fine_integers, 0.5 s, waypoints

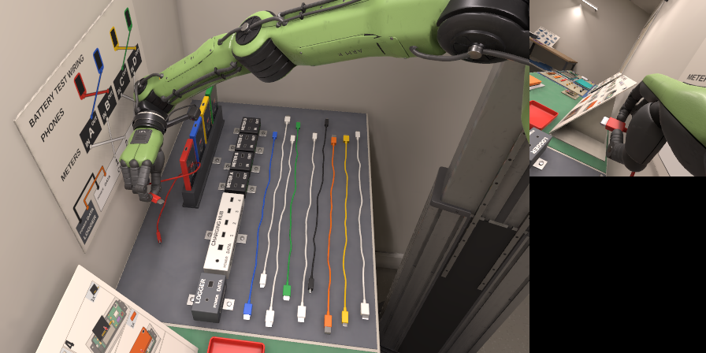R 215 -619 194, 53 26 -81, 78 22 58, 4, tips 18 33 106, 19 60 108, 6 45 63, -10 43 55. Base. Camera 609 -203 824, -63 -28 -73, -41 91 0
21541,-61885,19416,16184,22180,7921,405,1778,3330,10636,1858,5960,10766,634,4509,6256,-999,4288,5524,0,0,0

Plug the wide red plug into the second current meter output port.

21087,-57914,17654,11546,23645,6050,0,1982,4227,10237,2020,5160,10364,639,4430,6270,-998,4338,5521,4,0,-1
